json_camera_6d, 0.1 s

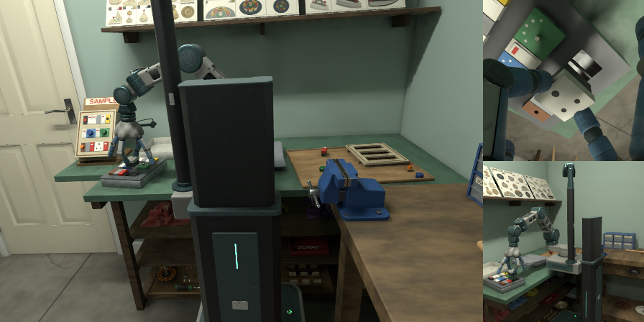R -453 -14 1252, -7 91 40, -28 37 -89, 38, tips 0 -28 156, 98 0 156, 0 29 156, -100 0 155. Base. Camera 539, -6 -93 -37
{"arm": {"position": [-0.453, -0.014, 1.252], "rotation": [0.958, 0.172, -0.229, -0.278, 0.372, -0.885], "gripper": 0.038, "thumb": [0.000, -0.028, 0.156], "index": [0.098, 0.000, 0.156], "middle": [0.000, 0.029, 0.156], "ring": [-0.100, 0.000, 0.155]}, "base": [0.000, 0.000, 0.000]}

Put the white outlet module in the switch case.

{"arm": {"position": [-0.463, 0.004, 1.249], "rotation": [0.970, 0.162, -0.182, -0.231, 0.378, -0.896], "gripper": 0.023, "thumb": [0.000, -0.004, 0.143], "index": [0.097, 0.000, 0.156], "middle": [0.000, -0.009, 0.133], "ring": [-0.100, 0.000, 0.155]}, "base": [0.000, 0.000, 0.000]}
